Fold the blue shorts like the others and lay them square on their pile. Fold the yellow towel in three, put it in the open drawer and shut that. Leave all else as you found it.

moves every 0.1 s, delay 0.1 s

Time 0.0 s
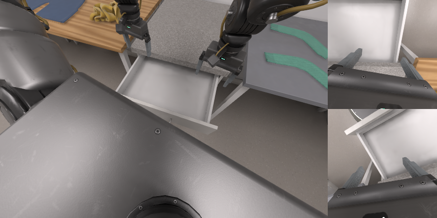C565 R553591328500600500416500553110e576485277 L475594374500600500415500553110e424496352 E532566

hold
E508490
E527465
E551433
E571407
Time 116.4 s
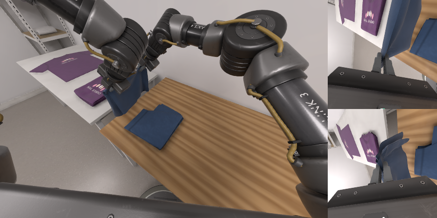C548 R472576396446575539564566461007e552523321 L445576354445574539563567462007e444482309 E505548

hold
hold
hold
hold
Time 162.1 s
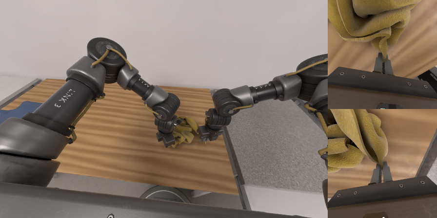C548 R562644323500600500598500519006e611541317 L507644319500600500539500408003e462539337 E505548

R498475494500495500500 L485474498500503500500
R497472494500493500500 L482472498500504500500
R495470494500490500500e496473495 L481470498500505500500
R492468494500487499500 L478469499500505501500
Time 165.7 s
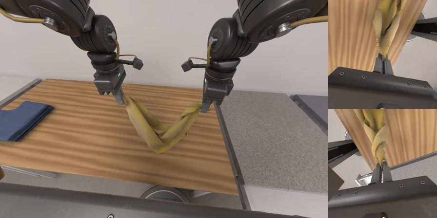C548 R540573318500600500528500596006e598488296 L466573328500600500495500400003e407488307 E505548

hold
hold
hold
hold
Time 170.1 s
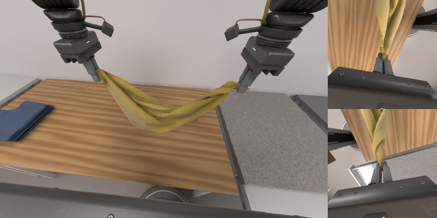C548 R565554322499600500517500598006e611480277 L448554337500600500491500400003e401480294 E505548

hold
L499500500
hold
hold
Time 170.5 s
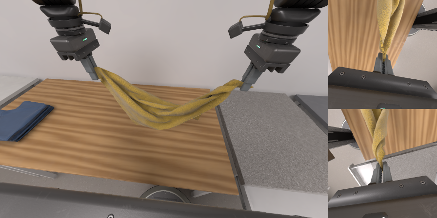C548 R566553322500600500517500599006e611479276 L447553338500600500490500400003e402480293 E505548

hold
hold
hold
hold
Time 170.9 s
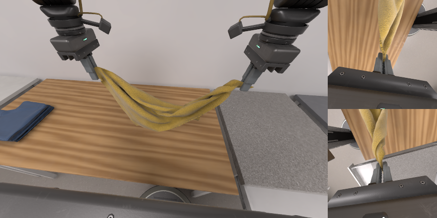C548 R566553322500600500517500599006e611479276 L447553338500600500490500400003e401480293 E505548

hold
hold
hold
hold
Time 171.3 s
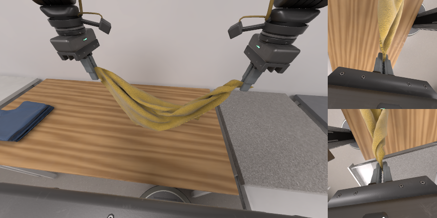C548 R566553322500600500517500599006e611479276 L447553338500600500490500400003e401480293 E505548

hold
hold
hold
hold
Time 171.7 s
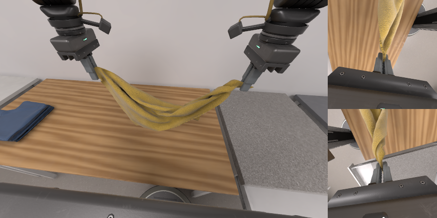C548 R566553322500600500517500599006e611479276 L447553338500600500490500400003e401480293 E505548

hold
hold
hold
hold
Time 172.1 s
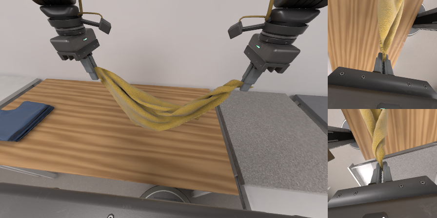C548 R566553322500600500517500599006e611479276 L447553338500600500490500400003e401480293 E505548

hold
hold
hold
hold
hold
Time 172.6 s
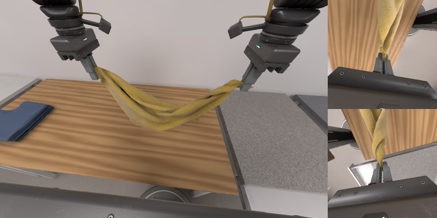C548 R566553322500600500517500599006e611479276 L447553338500600500490500400003e401480293 E505548

hold
R500501505501500500500 L499500505
R501502511 L497501511501501500500
R502502516501500500500 L496502517
R502502518501500500500 L495503519502501500500
R502502520502499500500 L495504521
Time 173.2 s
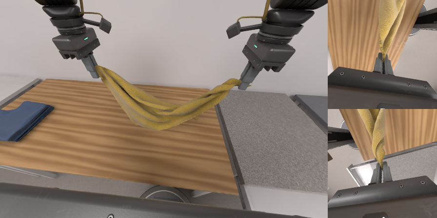C548 R566553325500600501517499599006e610480278 L446553341500600501489501401003e402480294 E505548

R503503522 L494503522502501499500
R504503524503499500500 L494503526503501499500
R504504527 L493504529
R504504531503500499500 L492504533503501500500
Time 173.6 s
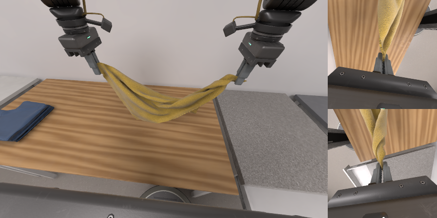C548 R567554333500600503516497599006e607481282 L444554350501600503489503401003e404482298 E505548

R504505533503500499500 L492504535503501500500
R504505535503499500500 L491505536503501500500
R504505535503499500500 L491505536503500500500
R504505534503499500500 L491504536504500500500
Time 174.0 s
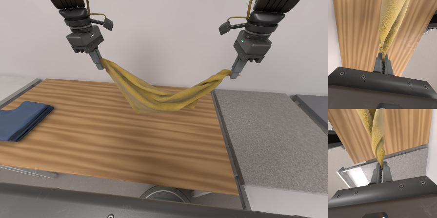C548 R569556345501600506515494599006e603483288 L441556363501600506488506401003e409484303 E505548

R504505533503499499500 L492504535504501500500
R504504532503499499500 L492504533
R504503530503500499500 L492504531503501500500
R503503527503500500500 L492504528503501500500
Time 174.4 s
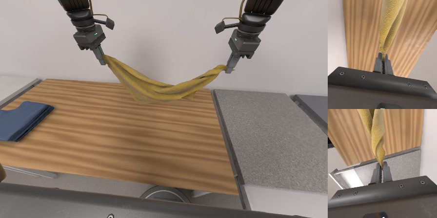C548 R571558359501600509514491599006e597486294 L438558377502600510487510401003e414488310 E505548

R503503524503500500500 L494503526503501500500
R503503521 L495502522
R502502518502499500500 L496502519502500500500
R502502516 L496502517
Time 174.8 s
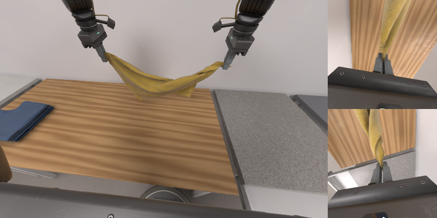C548 R572560368501599512514488598006e592489299 L435559387502599512487512402003e420491315 E505548

R502501513502500500500 L496502514502500500500e505510509
R501501508 L498500509502501500500
hold
hold
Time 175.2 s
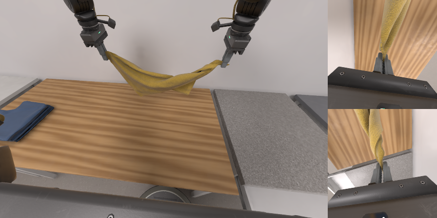C548 R573560373501599514514486598006e590491302 L434560392502599514486514402003e422495318 E505548

L500499499
hold
hold
hold
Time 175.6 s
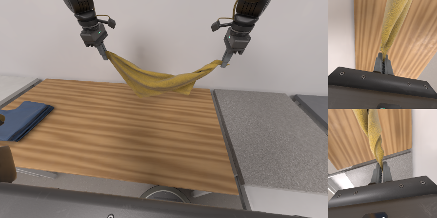C548 R573560374501599514514486598006e590491302 L434560393502599514486515402003e422495319 E505548

hold
hold
hold
hold
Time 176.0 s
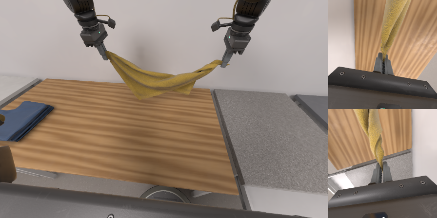C548 R573560374501599514514486598006e590491302 L434560393502599514486514402003e422495319 E505548

hold
hold
hold
hold
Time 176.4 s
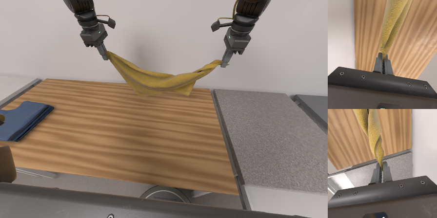C548 R573560374501599514514486598006e590491302 L434560393502599514486514402003e422495319 E505548

hold
hold
hold
hold
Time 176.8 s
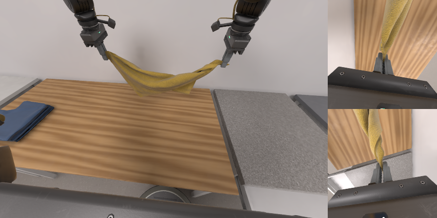C548 R573560374501599514514486598006e590491302 L434560393502599514486514402003e422495319 E505548

hold
hold
hold
hold
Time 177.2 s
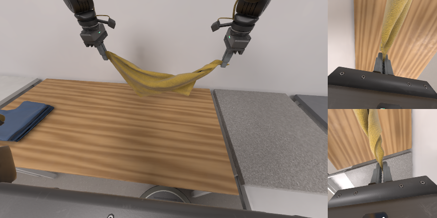C548 R573560374501599514514486598006e590491302 L434560393502599514486514402003e422495319 E505548

hold
hold
hold
hold
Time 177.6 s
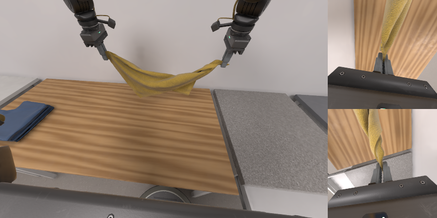C548 R573560374501599514514486598006e590491302 L434560393502599514486514402003e422495319 E505548

hold
hold
hold
hold
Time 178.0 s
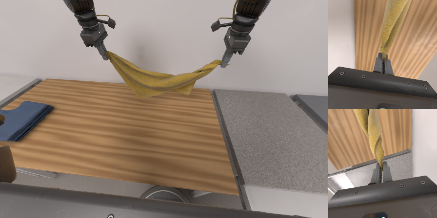C548 R573560374501599514514486598006e590491302 L434560393502599514486514402003e422495319 E505548

hold
R501507499 L502507500
R503514498 L503514501499500500500
R504519498499501500500 L504519501
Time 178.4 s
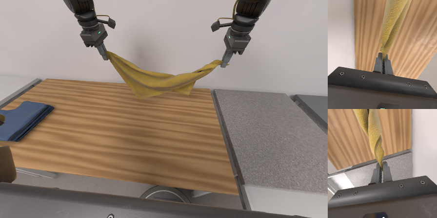C548 R573561374501599514514486598006e590491302 L434561393502599514486515402003e422495319 E505548

R504519497 L505519501
R504520496499501500500 L505520500499501500500
R503521494500501500500 L505521500
R504522493499502500500e516514505 L505522499
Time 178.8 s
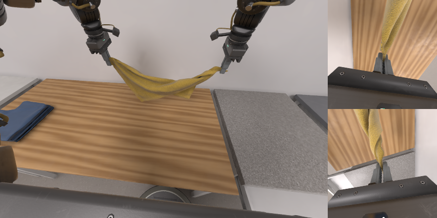C548 R574568372502599513515487598006e594494303 L436568393502599513486513402003e421498321 E505548

R505524492e516514505 L506524499499500500500e493516509
R505525491499502500500 L506525499498501500500
R504526490499502501500 L507526499
R504526488498502501500 L506527498499501500500
